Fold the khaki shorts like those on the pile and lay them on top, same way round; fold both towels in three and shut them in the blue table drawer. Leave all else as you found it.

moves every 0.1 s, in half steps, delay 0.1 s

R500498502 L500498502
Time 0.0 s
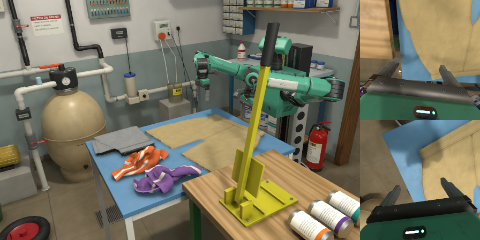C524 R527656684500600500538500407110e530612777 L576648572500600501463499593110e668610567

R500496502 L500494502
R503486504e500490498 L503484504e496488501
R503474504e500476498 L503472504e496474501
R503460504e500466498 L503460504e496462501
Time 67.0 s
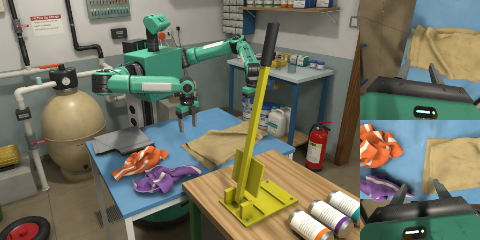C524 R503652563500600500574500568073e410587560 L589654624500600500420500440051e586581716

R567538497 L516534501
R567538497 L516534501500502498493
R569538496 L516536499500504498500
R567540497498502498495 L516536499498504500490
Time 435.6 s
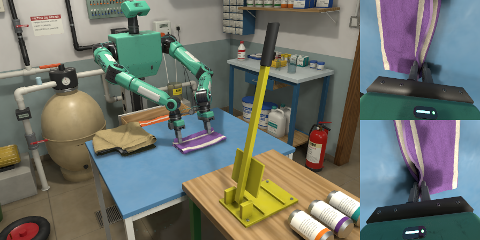C524 R490688598512597479546475415008e403599643 L528688621512597478454525585012e532629726

R498480498 L502482500
R500462498 L502462498
R500442498 L502442500500500500496e508474490
R496430503 L498430502500500500504e513468491
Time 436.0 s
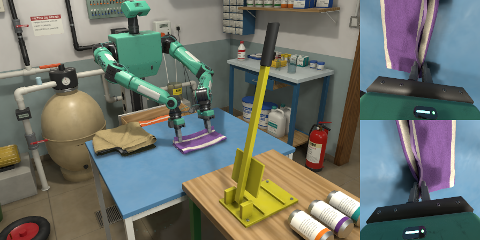C524 R490684597512597478546475415008e402597642 L529684620512597478454525585010e533628726

R493426507500500500500e491456494 L497428507e513468493
R492430512e489454494 L492430512
R489432518500500500504 L491432516
R485438526 L488438523
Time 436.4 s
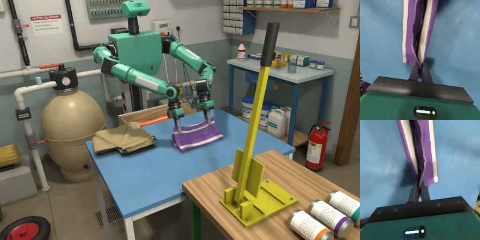C524 R489670598512597478547475415008e398586640 L528670621512597478454525585010e537621726

R481446537498500498500 L482446532498498498500
R475456546 L476454542
R470462551498500498500 L473462548496500499500
R473470548498500498500 L475472546
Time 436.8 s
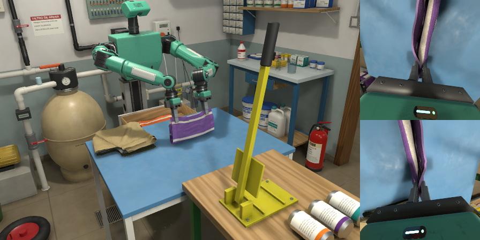C524 R485657607513596477546474415008e388574638 L524657629513596477454526585010e543619732

R479480539 L481482537
R487488525 L488488521500500500500
L494494509
L496498503
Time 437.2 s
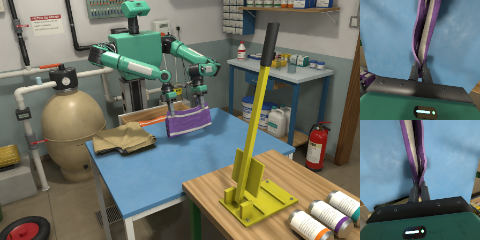C524 R481654613513596476546473416008e385571637 L521654635513596476454527584010e545620735

hold
hold
R498498502498500498500
R498498502
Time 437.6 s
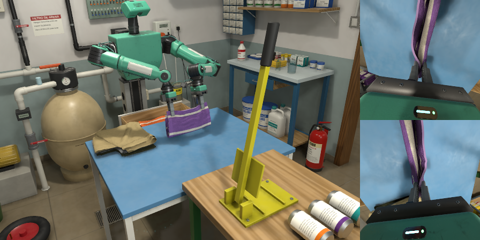C524 R481654614513596476546473416008e385571637 L520654635513596476454527584010e545620735

hold
hold
hold
hold
